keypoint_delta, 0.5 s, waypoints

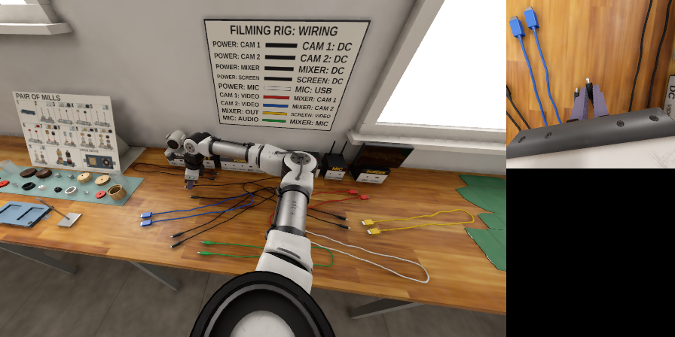R -273 563 474, -33 94 -6, -18 0 98, 11. Base. Camera 1461, 0 70 72, 100 0 0

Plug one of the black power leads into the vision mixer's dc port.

R565459489492501538509501518
